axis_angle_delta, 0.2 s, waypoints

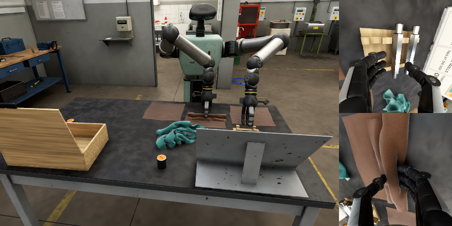R 462 31 24, 27 -2 -96, -96 12 -27, 24, tips 0 -28 146, 23 12 148, 0 13 148, -23 14 147. L 665 235 79, 44 -5 -89, 89 -9 45, 42, tips 0 31 145, 23 -29 147, 0 -29 147, -23 -29 146. Base. Camera 1679 -106 666, -88 -7 -46, -6 100 -3

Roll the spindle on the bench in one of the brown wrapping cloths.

right position: 0.0 0.0 0.1; rotation: 0.28 0.96 0.02 0.8; gripper: 0.8; thumb: 0.0 3.2 -1.4; index: 0.0 -1.6 -0.7; middle: 0.0 -1.7 -0.8; ring: 0.0 -1.5 -0.6
left position: 0.0 0.0 0.0; gripper: 4.2; thumb: 0.0 0.0 0.0; index: 0.0 0.0 0.0; middle: 0.0 0.0 0.0; ring: 0.0 0.0 0.0
base: 0.0 -0.1 0.0
